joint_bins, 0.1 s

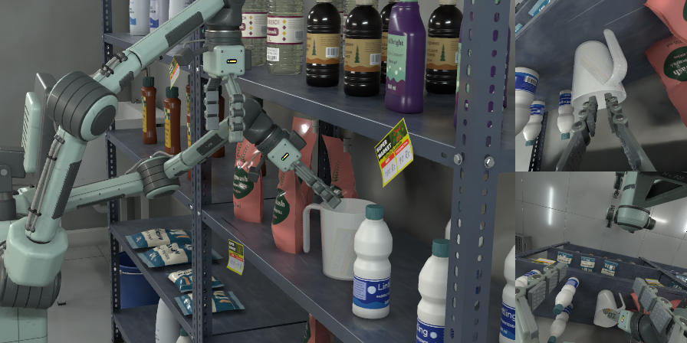R joints 168 25 -137 69 -29 115 -152, 430 -216 708, 0 0 -100, 0 100 0, 116. L joints 97 4 -59 74 -127 91 -136, 700 -102 544, 69 -22 -69, 31 95 0, 16. Torso joints 238. Camera -59 -1636 987, 35 91 -22, 93 -36 1

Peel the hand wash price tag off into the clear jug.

128 128 128 128 128 128 128 255 127 131 128 138 125 128 133 66 128
